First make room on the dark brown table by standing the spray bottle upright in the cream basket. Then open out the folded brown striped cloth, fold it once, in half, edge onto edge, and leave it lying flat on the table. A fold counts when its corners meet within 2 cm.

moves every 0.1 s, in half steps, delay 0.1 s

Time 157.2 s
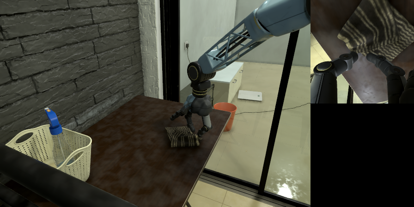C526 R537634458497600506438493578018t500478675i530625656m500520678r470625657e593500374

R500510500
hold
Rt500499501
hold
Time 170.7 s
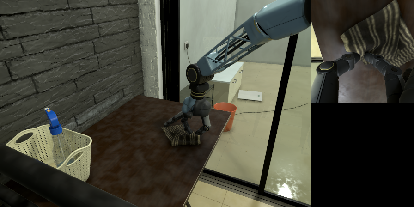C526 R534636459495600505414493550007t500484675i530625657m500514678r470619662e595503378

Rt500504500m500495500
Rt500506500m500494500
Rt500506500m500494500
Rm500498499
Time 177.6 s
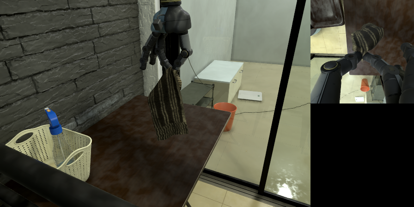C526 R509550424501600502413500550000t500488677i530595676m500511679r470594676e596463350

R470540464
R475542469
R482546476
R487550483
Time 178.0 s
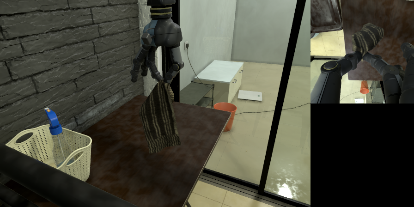C526 R502558416501600502413500550000t500488677i530595676m500511679r470594676e592467346

R493554493
R499554504e488522498
R508552514
R512550523
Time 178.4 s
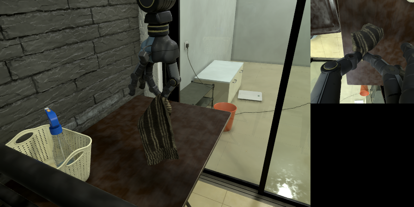C526 R500569414501600502413500550000t500488677i530595676m500511679r470594676e589471346

R519546530
R522548534
R522548534
R524546539
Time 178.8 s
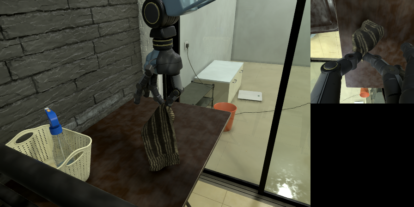C526 R504579420501600502413500550000t500488677i530595676m500511679r470594676e589476349

R525544541
R525546541
R525546541
R525544541
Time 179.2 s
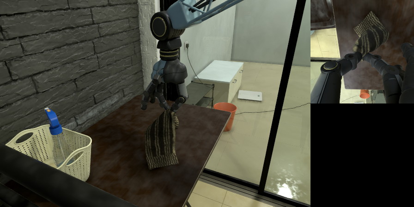C526 R508589428501600502413500550000t500488677i530595676m500511679r470594676e589480355

R525544541
R525546541
R525544541
R527546541
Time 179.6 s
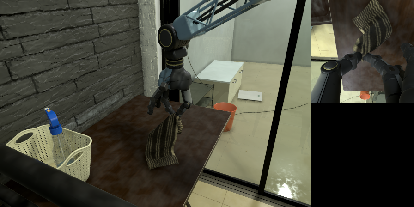C526 R514599437501600502413500550000t500488677i530595676m500511679r470594676e590486361

R525546541
R525546541
R525544541
R525544541
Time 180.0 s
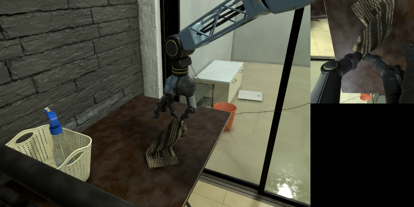C526 R519608445501600502413500550000t500488677i530595676m500511679r470594676e591492368

R525546541
R523546541
R527546541
R527542541e508538524
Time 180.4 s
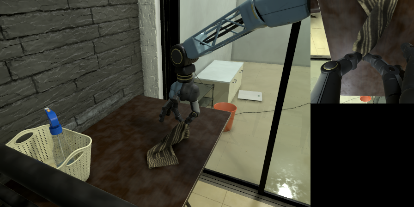C526 R524618454501600501413500550000t500488677i530595676m500511679r470594676e593500374

R526538539502500502500
R520532534
R520528534502500502500
R522528534502500502500
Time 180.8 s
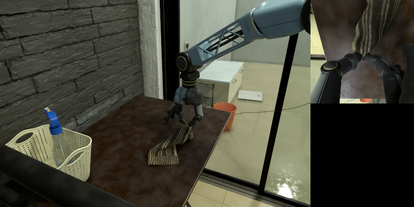C526 R529626462500600502413499550000t500488677i530595676m500511679r470594676e595508380

R520526534501500504500
R521524532503500505500
R519520528
R515516521
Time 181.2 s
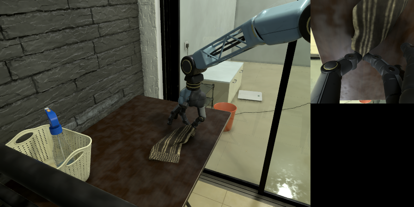C526 R533631469498600503413497550000t500488677i530595676m500511679r470594676e599512385

R508508514
hold
hold
hold
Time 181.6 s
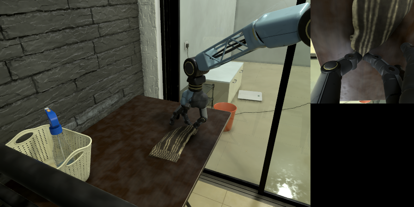C526 R535634472497600504413496550000t500488677i530595676m500511679r470594676e600515387

hold
R492486497
R483472493500502500500
R473454489
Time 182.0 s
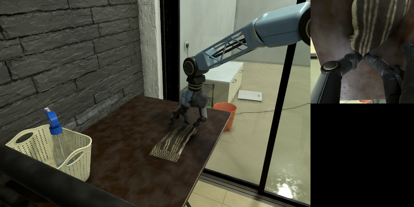C526 R534632472497600504414496550000t500488677i530595676m500511679r470594676e600514386

R468444486498502498500
R464438483498502498500
R464440483498502498500
R464440483498502498500
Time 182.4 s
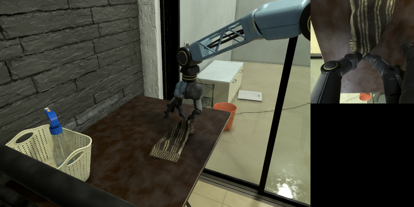C526 R528621469498600503414497552000t500488677i530595676m500511679r470594676e598511384

R464440483498502498500
R468448484498504498500
R478458486498506498500
R501490494498508498500
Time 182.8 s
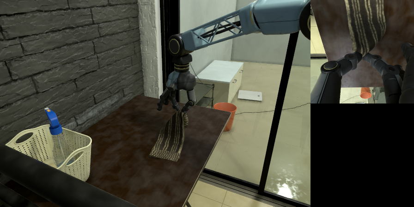C526 R521609466500600502415499553000t500488677i530595676m500511679r470594676e597510382

R522518500498510500500
R534536502500510500500
R534534502500510500500
R535534498502510500500
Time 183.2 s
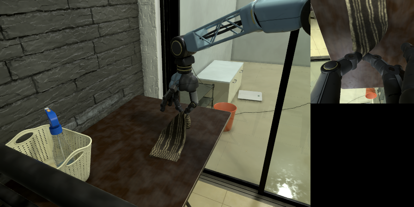C526 R525613465501600502419500559000t500488677i530595676m500511679r470594676e597508381

R537534498502508502500
R537532497502508502500
R537532497502508502500e497482493
R537534497502508500500
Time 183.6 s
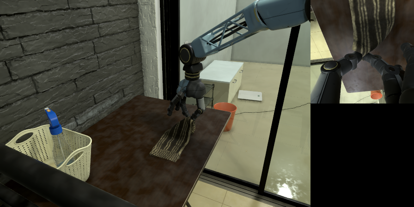C526 R533620465500600503423498564000t500488677i530595676m500511679r470594676e597503380

R537532498502508500500
R537530498502508502500
R537534498500508502500
R537532497500510500500
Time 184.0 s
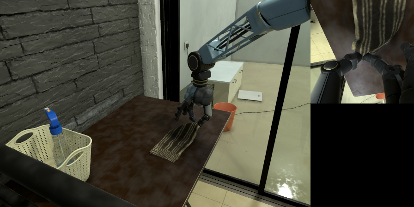C526 R540627465499600504427497569000t500488677i530595676m500511679r470594676e597500379

R535530496502510500500
R529526497
R523520498502504500500
R512510500
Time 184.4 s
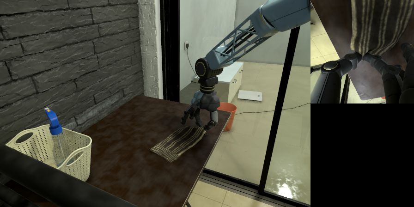C526 R547633464498600505431496572000t500488677i530595676m500511679r470594676e598498380

R504502501
hold
hold
R500506500
R500512500
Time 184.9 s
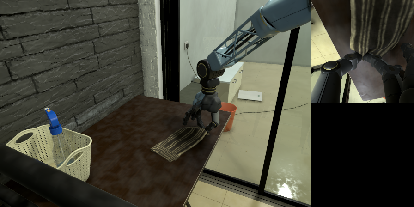C526 R548634464499600505432495573000t500488677i530595676m500511679r470594676e598498380

hold
R500504500
hold
hold
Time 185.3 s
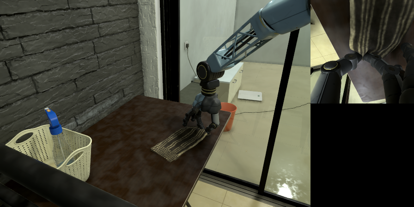C526 R548635464499600505432495573000t500488677i530595676m500511679r470594676e598499380

Rt500511494i500503499m500481491r500503499
Rt500499498i500514493m500496496r500514493
Rt500485499i500517491m500513499r500519489
Rt500481499i500520487m500519499r500521487
Rt500482500i500516489m500519501r500518487
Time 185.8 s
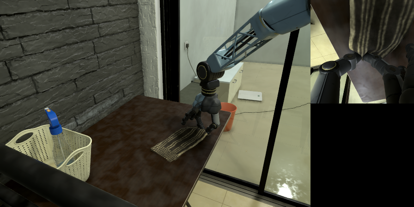C526 R548635464499600505432495573004t500485676i530607670m500512677r470606670e598499380

Rt500490500i500513490m500510500
Rt500496500
Rr500503497
hold
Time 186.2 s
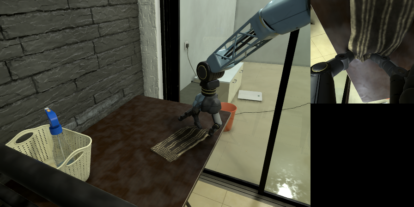C526 R548635464499600505432495573038t500468676i530624658m500530678r470622659e598499380

hold
R500482500t500496500m500504500r500504496
R500464500t500493500m500507500
R498446498500496500500t500490500m500510500
R499442494500490500500t500489500m500511500
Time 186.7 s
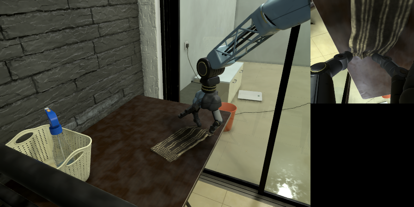C526 R548631464498600505432495573047t500464676i530624658m500534678r470622659e598497380

R498454487500480500500t500488500m500511500
R497472481502470498500t500488500m500512500
R498486479502464498500t500487500m500512500e499474486
R496486477502462498500t500490500m500509500e501474486
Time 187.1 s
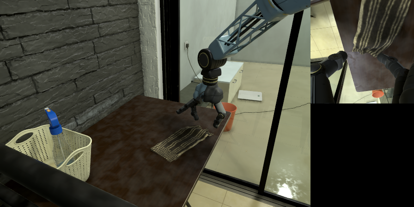C526 R547623461498600506420495560074t500451676i530624658m500548678r470622659e600488378

R498484479502462498500
R498486479502462498500
R496486477503462496500
R496486477505462497500
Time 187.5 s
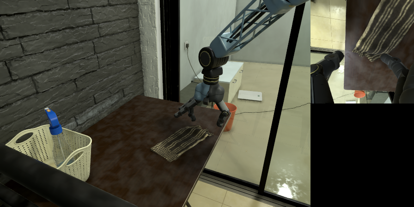C526 R547620457497600507407494536088t500443676i530624658m500555678r470622659e601482375

R496486477504462499500
R498486479502462498500
R498486479502462498500
R496486477502462498500
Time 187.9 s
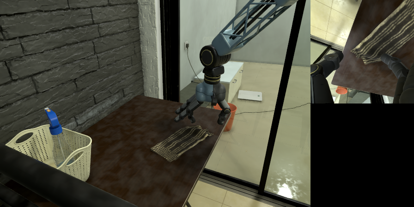C526 R546617452496600509400495508089t500443676i530624658m500555678r470622659e603476374

R496486477502462498500
R498486477502462498500
R496486477502462498500
R498486477504462499500
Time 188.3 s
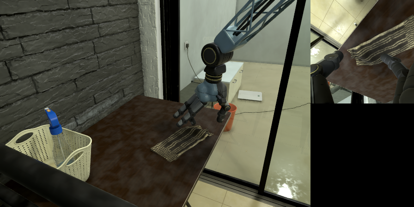C526 R545614447494599510402496480089t500443676i530624658m500555678r470622659e606471373

R498486479504462499500
R498486479502462498500
R496486477502464498500
R496486479502466498500
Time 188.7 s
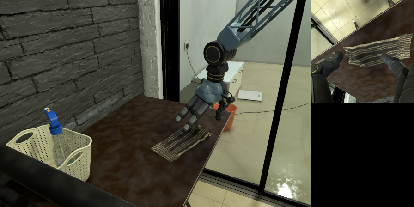C526 R545611443492599511412498453089t500443676i530624658m500555678r470622659e609466373

R497488483502470498500
R500492488502476498500
R500494490500482498500
R499494492500488500500
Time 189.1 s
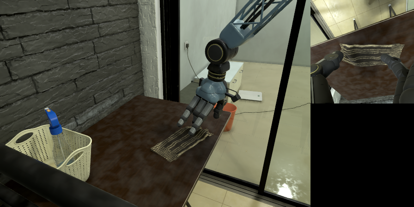C526 R544609440491599511423500436089t500443676i530624658m500555678r470622659e612462373

R499498496500494500500
hold
hold
R497514506t500503500m500496500r500503497e490512500
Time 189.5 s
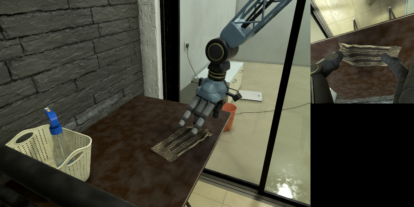C526 R544608439491599511426500433089t500443676i530624658m500555678r470622659e613461373

R492530513t500507500m500493500
R484550522502500502500t500510500m500490500
R483560529503500505500t500512500m500489500r500503497
R485562528t500512500m500489500
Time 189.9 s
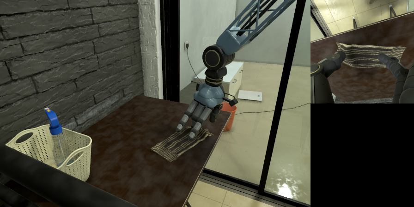C526 R542616442490599511426500433074t500450676i530624658m500547678r470621660e610467375

R486554524502500502500t500512500m500488500
R487540518504500503500t500512500m500488500
R492526513t500511500m500489500
R497512506t500504499i500500499m500495499r500503497
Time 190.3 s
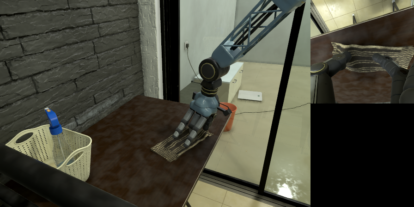C526 R539626447489599513426500433046t500463676i530624658m500533678r470621661e607477380

Rt500501500i500501499m500499500r500504496
Rt500503500m500499500
R500500500t500504499i500503497m500495499r500504496
R502502502t500501500i500503497m500499500r500505496
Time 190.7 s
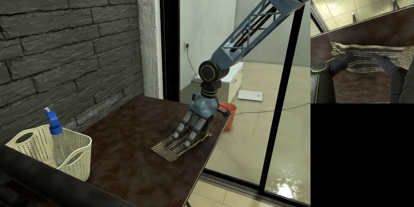C526 R539627447488598513426500433038t500468676i530622660m500529678r470620661e607479380

R505508505t500502500m500498500
R510516510500498500500t500506499i500501499m500493498r500502498
R516524513500498498500t500501500i500504497m500499500r500503497
R516528515502498498500i500505496m500503501r500504496
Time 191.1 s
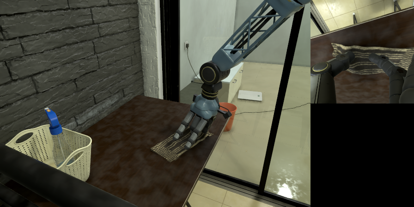C526 R540629449488598513426500433029t500472675i530620661m500524677r470621660e607480381

R510526510i500504496r500505496
R507524505
R505520505i500502498
R502516502i500503497r500501499
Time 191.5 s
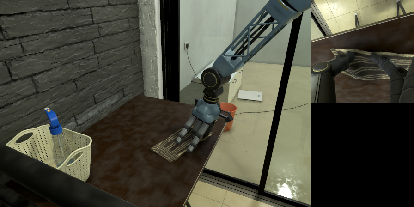C526 R542635451489598514426501432034t500470675i530621660m500528678r470624658e607484384

R500508500i500505496
hold
R502502500i500502498
hold
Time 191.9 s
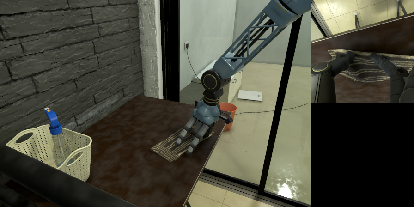C526 R542636451489598514426501432034t500470675i530625657m500528678r470625657e607485384

hold
Rt500501500m500499500
Rt500504500m500496500
hold
Rt500504500m500496500
Rt500504500m500496500
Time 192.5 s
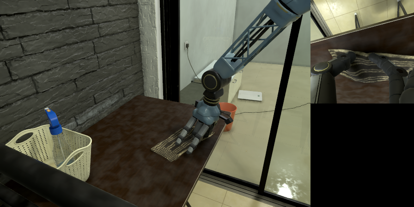C526 R542636451489598514426501432028t500473675i530625657m500525678r470625657e607485384

Rt500504500m500496500
Rt500504500m500496500
Rt500504500m500496500
Rt500504500m500496500
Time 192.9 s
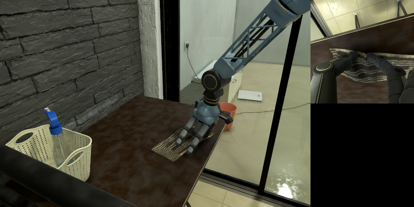C526 R542636451489598514426501432020t500478675i530625657m500521678r470625657e607485384

Rt500504500m500496500
Rt500504500m500496500
Rt500504500m500496500
Rt500504500m500496500
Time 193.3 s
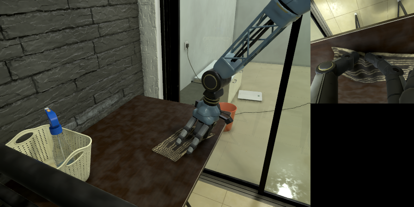C526 R542636451489598514426501432011t500482675i530625657m500516678r470625657e607485384

Rt500504500m500496500
Rt500504500m500496500
Rt500504500m500496500
Rt500504500m500496500
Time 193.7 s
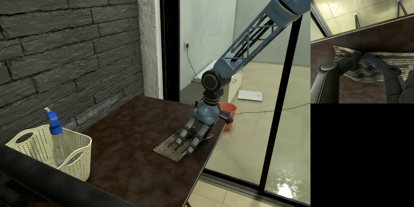C526 R542636451489598514426501432003t500486675i530625657m500512678r470625657e607485384

Rt500504500m500496500
Rt500504500m500495500
Rt500504500m500495500
Rt500504500m500495500
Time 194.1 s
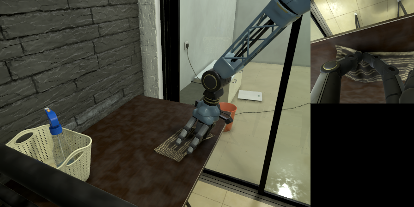C526 R542636451489598514426501432000t500490676i530625657m500509678r470625657e607485384

Rt500505500m500494499
Rt500502499m500495498
Rt500508497i500496503m500488495r500497503
Rt500512495i500493506m500481491r500493506
Rt500513494i500492506m500479490r500493506
Rt500513494i500492506r500492506
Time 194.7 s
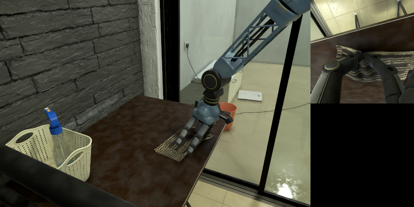C526 R542636451489598514426501432000t500490676i530621660m500508679r470622660e607485384

Ri500492506r500492506
Ri500492505r500492506
Ri500492505r500492505
Ri500492505r500492505
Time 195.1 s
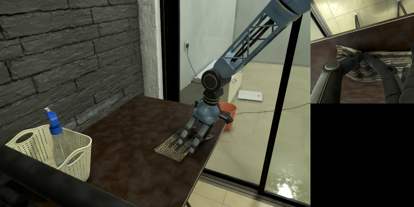C526 R542636451489598514426501432000t500491676i530611667m500508679r470612667e607485384

R500502500i500493504r500495503
R500492500t500505496i500501499m500488493r500503498
R500480500t500492499i500514491m500505498r500513491
R500472502t500485500i500519487m500516499r500515489
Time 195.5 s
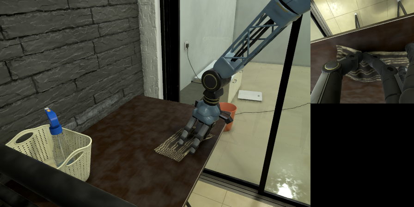C526 R542636451489598514426501432000t500491676i530603672m500508679r470606671e607485384

R497474504t500483500i500516488m500517500r500514489
R495486507r500509493
R493496507t500493500
R495500505
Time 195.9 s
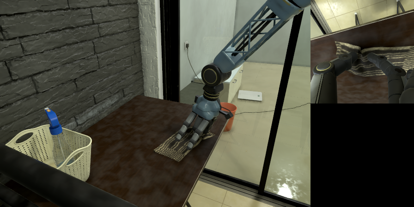C526 R542631451489598514426501432025t500475676i530623658m500524678r470623658e608482383

hold
hold
hold
R491500492500496500500t500498500m500502500r500502498
R481498482500494500500
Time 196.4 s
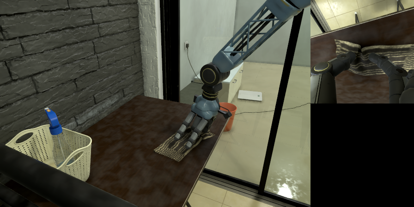C526 R541631452489598514426501432030t500472676i530624657m500525678r470623658e608482384

R470498472500490500500
R465498467500488500500
R467504468500488500500
R472510473500492500500
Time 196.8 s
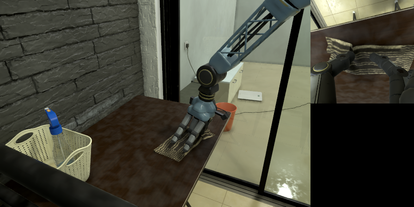C526 R536631447488598513431501428033t500471676i530624657m500527678r470623659e606483382

R484516485500496500500
R493520495500498500500e489516496
R500522500
R500520500
